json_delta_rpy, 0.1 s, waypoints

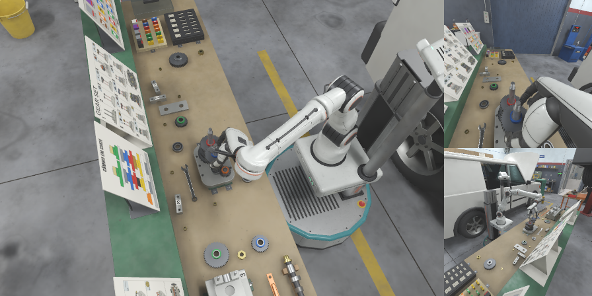R 620 26 982, 41 -23 -88, -49 -87 0, 48, tips 21 19 177, 21 112 178, 9 64 89, -14 61 79, -31 59 72. Base. Camera 790 641 2060, -16 -50 -85, -96 28 1

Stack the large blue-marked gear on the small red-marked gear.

{"arm": {"position": {"x": -0.7, "y": -0.2, "z": -10.5}, "rotation": {"roll": -0.1, "pitch": 0.3, "yaw": 0.6}, "grip": 0.25, "thumb": {"thumb_x": 0.0, "thumb_y": -1.0, "thumb_z": 0.0}, "index": {"index_x": -0.7, "index_y": 0.1, "index_z": 0.0}, "middle": {"middle_x": 0.0, "middle_y": 0.0, "middle_z": -0.1}, "ring": {"ring_x": -0.3, "ring_y": 0.0, "ring_z": -0.2}, "little": {"little_x": 0.7, "little_y": -0.3, "little_z": 0.4}}, "base": {"forward": -0.2, "left": 0.1, "turn_left": 0.0}}
